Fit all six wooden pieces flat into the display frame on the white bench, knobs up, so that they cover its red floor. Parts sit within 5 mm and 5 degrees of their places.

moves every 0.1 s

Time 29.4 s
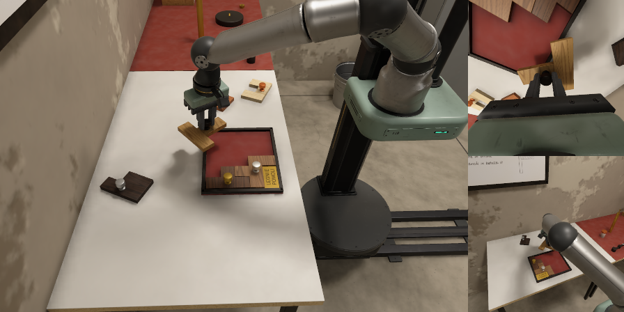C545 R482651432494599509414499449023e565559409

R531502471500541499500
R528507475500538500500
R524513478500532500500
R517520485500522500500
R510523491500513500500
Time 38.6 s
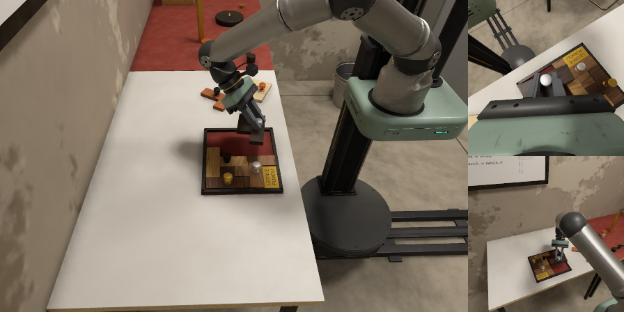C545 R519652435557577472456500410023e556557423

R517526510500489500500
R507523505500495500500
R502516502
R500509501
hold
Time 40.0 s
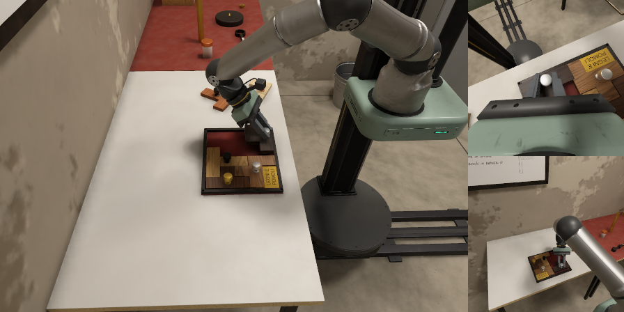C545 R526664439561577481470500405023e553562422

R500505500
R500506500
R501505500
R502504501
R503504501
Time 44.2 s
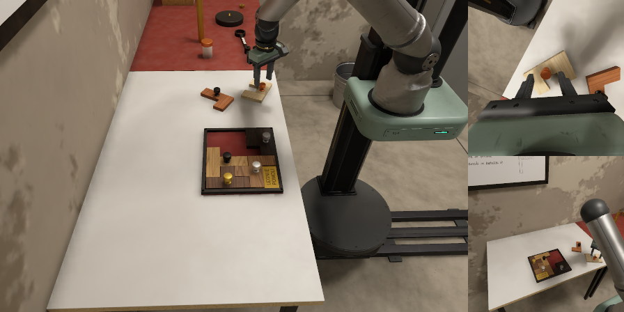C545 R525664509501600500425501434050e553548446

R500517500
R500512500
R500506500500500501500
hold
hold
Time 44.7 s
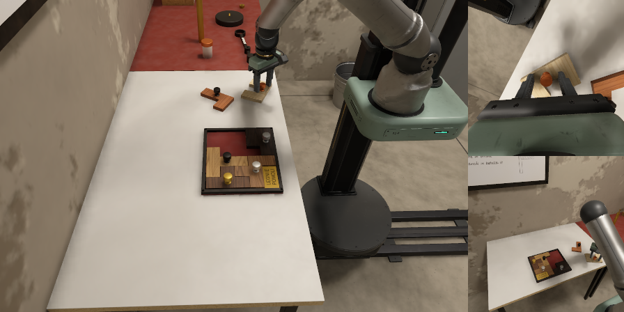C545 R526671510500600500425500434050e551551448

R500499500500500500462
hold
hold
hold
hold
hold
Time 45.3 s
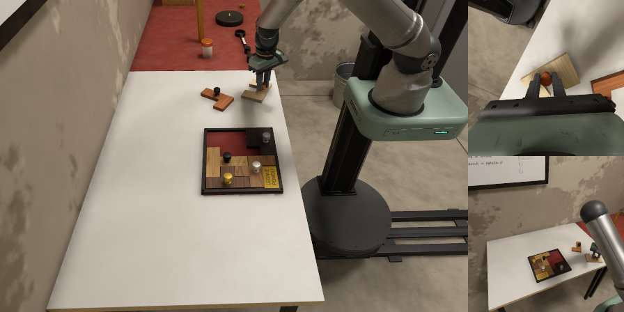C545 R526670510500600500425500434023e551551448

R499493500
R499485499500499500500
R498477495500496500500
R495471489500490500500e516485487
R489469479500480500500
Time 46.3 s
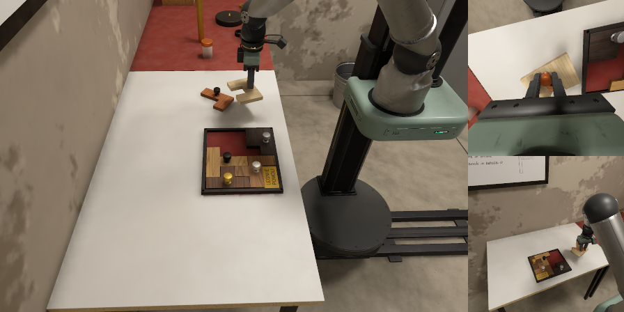C545 R512651483500600500502500400023e566538438

R477500455499457501500
R476500455500458500500
R476500455500458500500
R477501456499458500500
R480506461499462501500
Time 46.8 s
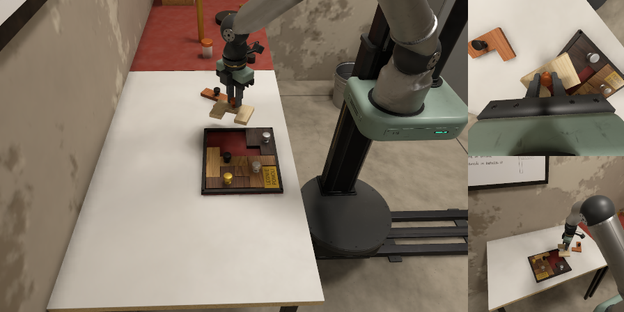C545 R499652458500600500575500434023e567539434

R482512465500468501500
R487519475500477500500
R493523487500487500500
R497521495499495500500
R499515498
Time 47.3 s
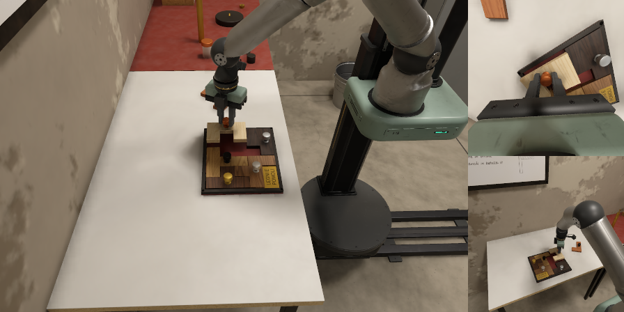C545 R494663449500600499591499460023e561545432

R500508500500500501500
hold
R500499500500500500500
hold
R500500501
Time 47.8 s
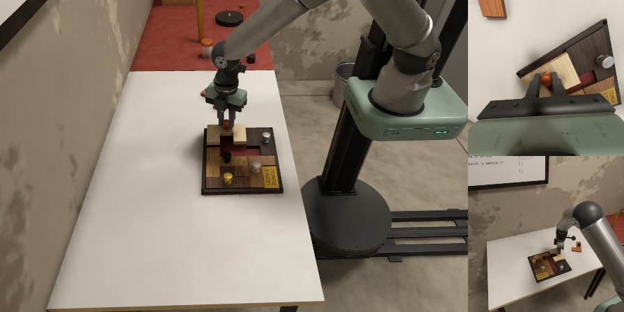C545 R494664449500600500592500460023e560546432

hold
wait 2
R500500500
R500502500
R500504500e499503496
R500505501
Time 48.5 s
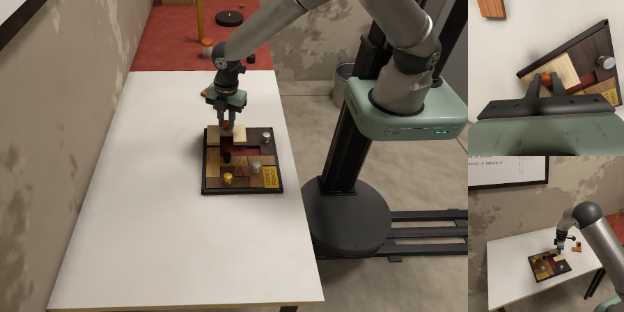C545 R494665449500600499591500459023e560547432

R500505501
R500505500
R500505500
R500504501
R500504502
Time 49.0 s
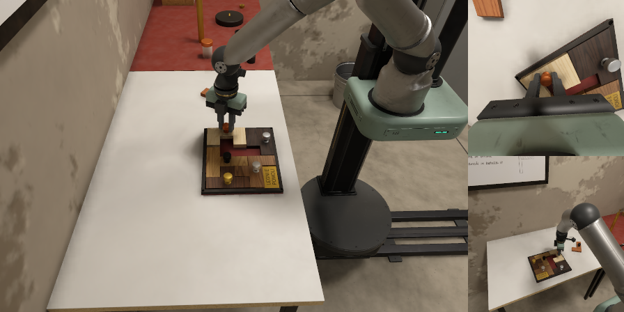C545 R494668449500600500591500460023e558548432

R500505501
hold
R500501501
hold
hold
R500501501501500500513
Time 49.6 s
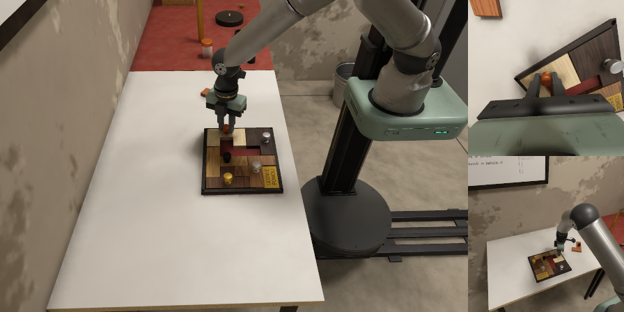C545 R494669449500600499591500460023e558549432

hold
R500500499500500500500
hold
hold
hold
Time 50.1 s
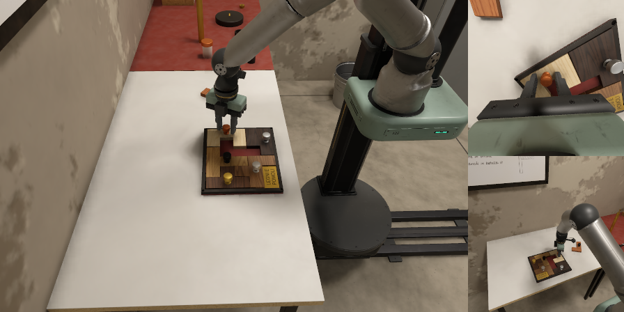C545 R494669450500600500591500460036e558549432

R501494500
R500487501
R499481506500499500500
R498478513500497500504
R495481526500494500500
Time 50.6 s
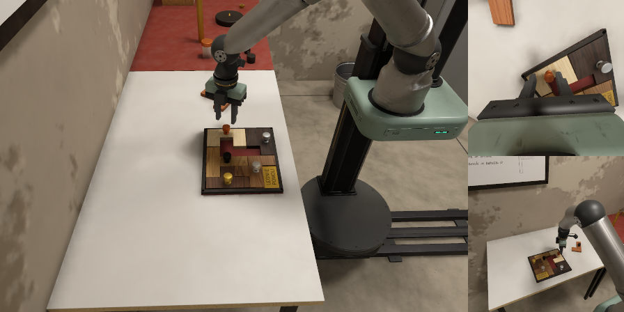C545 R493660454500600500593500463040e561545434

R493487537500492500506
R491494547500490500500
R491498551500488500504
R490500554500488500500e486507528
R491500554500488500500
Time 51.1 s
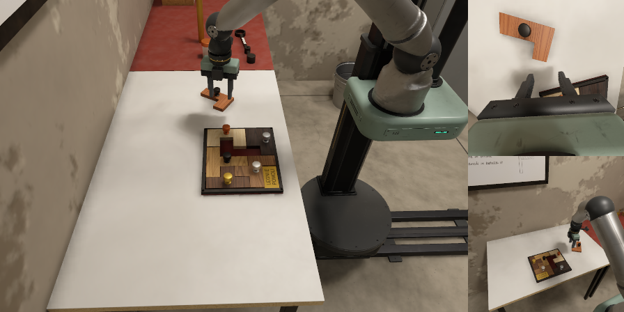C545 R488658481500600500599500483050e555545449

R491500551501489500500
R491501547501490500500
R493502534500492500500
R496503523500495500500
R498504511
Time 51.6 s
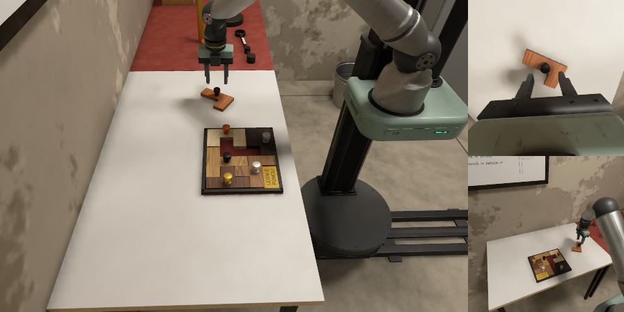C545 R485659501500600500600500498050e550550462

R499504504
hold
R500501500
hold
hold
hold
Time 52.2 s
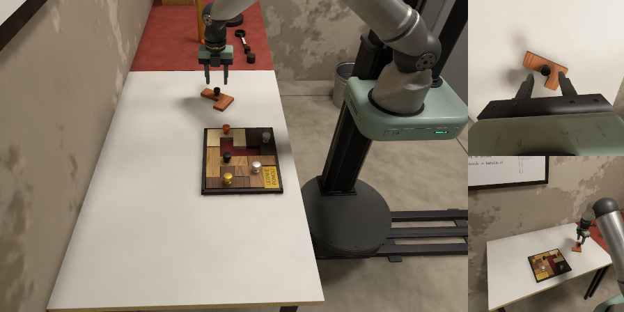C545 R485660501500600500600500498050e549550463

R500506500
R500512500
R500518500
R500521500
R500517500
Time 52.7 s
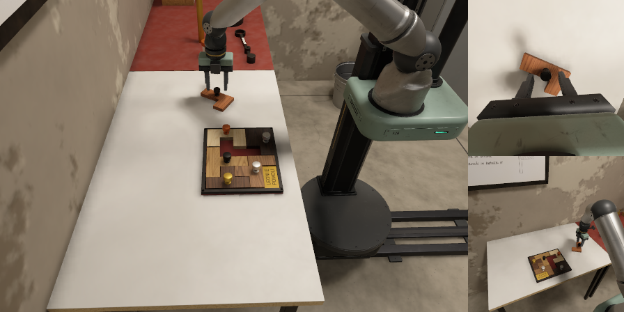C545 R485666501500600500600500498050e546554464

R500511500
R500505500
R500502500
hold
R500500500500499500462
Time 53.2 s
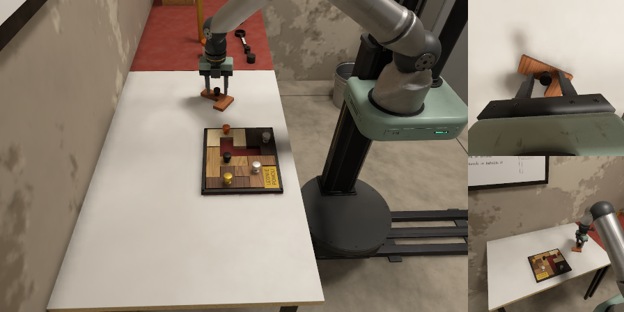C545 R485670501500600500600500498050e545556464

hold
hold
hold
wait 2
R500493500
R500485499500501500500
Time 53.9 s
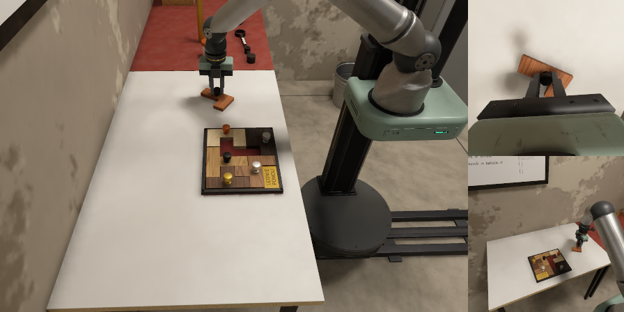C545 R485669501500600500600500499023e546555464

R501476496500505500500
R503470491500510500500e512485486
R506469481500519500500e514483478
R508472472500528500500e516483473
R509480466500535500500e515488468
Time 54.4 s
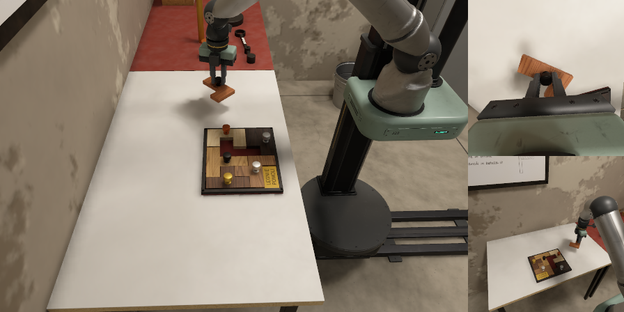C545 R487654493499600500595501470023e553546455

R510489462500539500500
R511496460500541499500
R511499461500541499500
R511501460500541500500
R512500460500541500500
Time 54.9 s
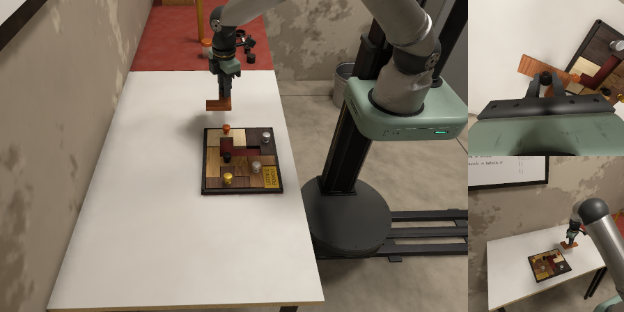C545 R493652471500600501546501411023e561544436

R512499460500541500500e515504464
R511500460500541500500
R511500460500542500500
R511500461500542500500
R511500460500541500500
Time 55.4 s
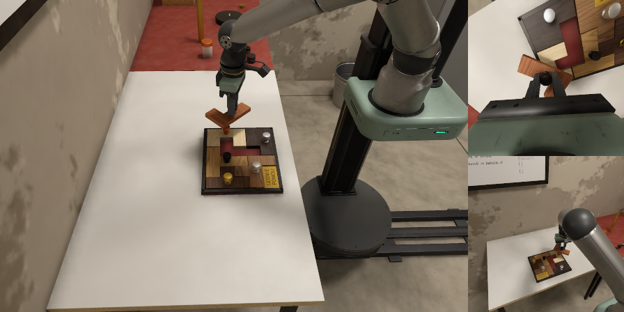C545 R500651449500600501467501406023e570546417

R510501460499540500500e518511468
R510507464499537500500
R509513470500532500500
R506520479500522500500
R503524488500513500500
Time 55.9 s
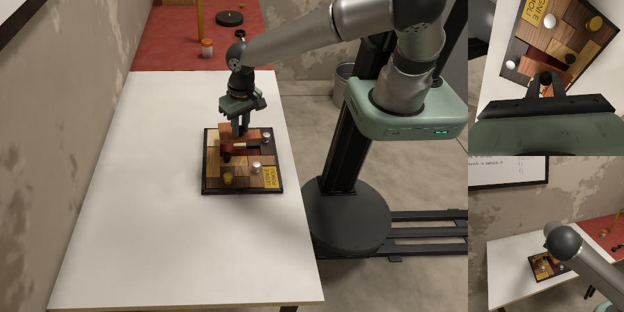C545 R505657431501600500418501443023e577554402

R501521495
R500515498
R500508500500500500500
hold
hold
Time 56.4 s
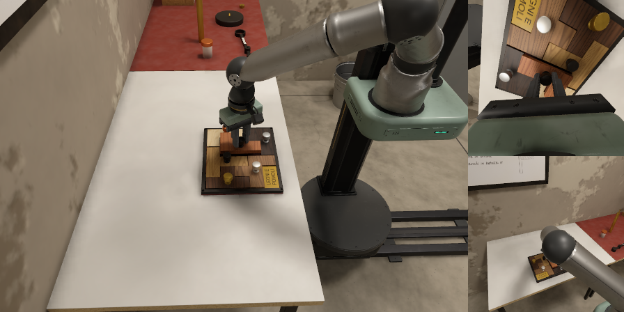C545 R505664429501600500415501448023e575558400

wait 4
R500501500
R500502500
R501503500500500501500
R501504500
R500505500
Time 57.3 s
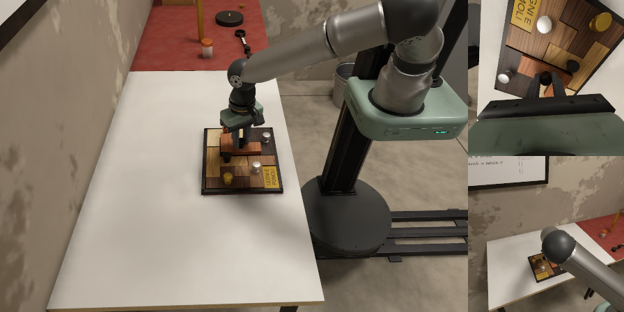C545 R505665429500600500415500448023e575558400

R500506501
R500505500
R500505500
R500505500
R500505500
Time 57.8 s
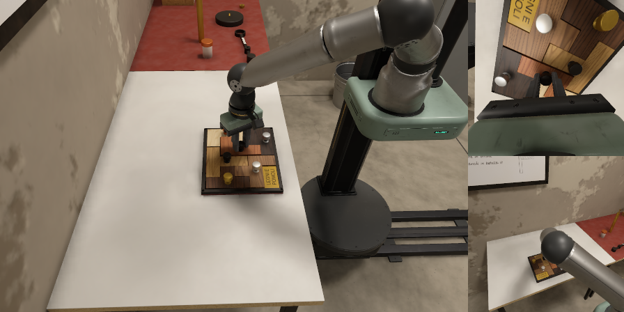C545 R505669429500600500415500447023e574559400

R500503500
hold
hold
R500500500500500500513
hold
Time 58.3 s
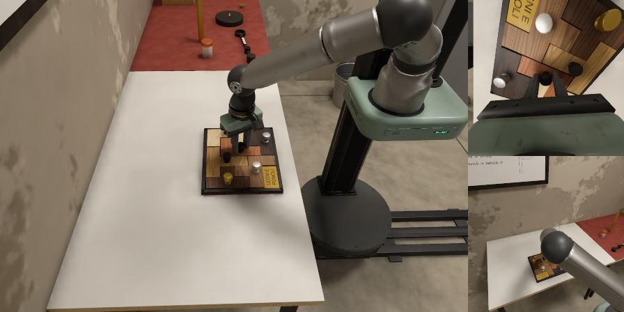C545 R505669429500600500415500448027e574560400

hold
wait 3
R500497500
R500493500
R500484500
R500474500500500500515e510490500
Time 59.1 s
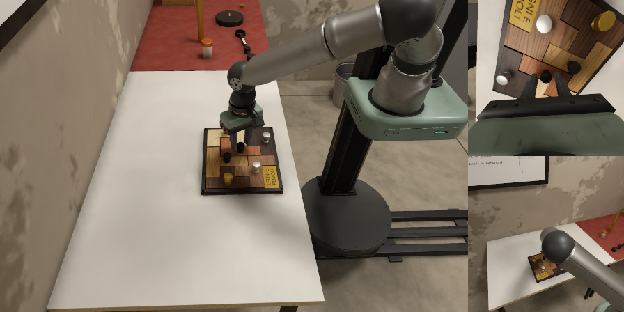C545 R505666429500600500415500448036e575558400

R500464500
R500458500500500500529
R500455501
R500456499
R500462499
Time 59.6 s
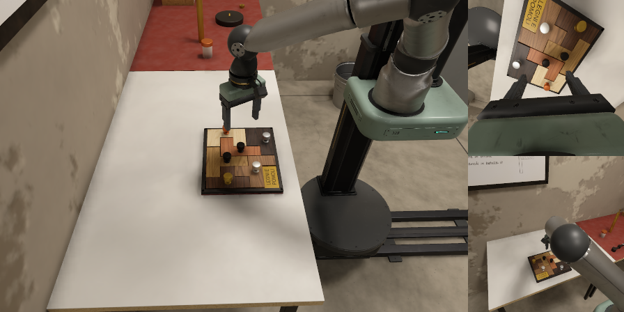C545 R505643429500600500415500447080e584547404

R500470500e509492504
R499481500
R500491500
hold
hold
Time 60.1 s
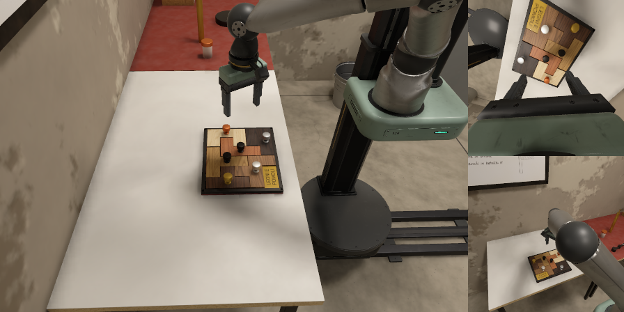C545 R505633429500600500415500447080e587544405

hold
hold
hold
hold
hold
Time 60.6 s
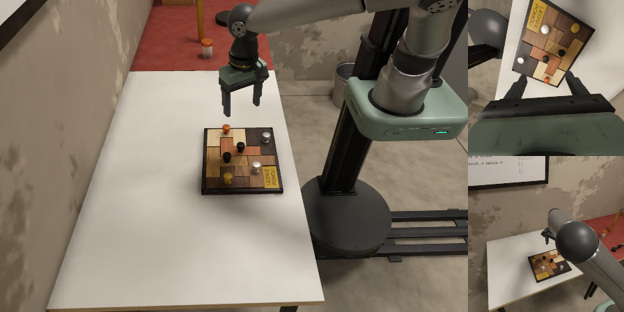C545 R505633429500600500415500447080e587544405

hold
hold
hold
hold
hold
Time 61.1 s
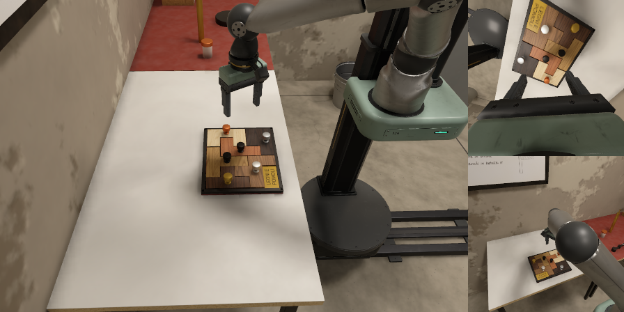C545 R505633429500600500415500447080e587544405

done
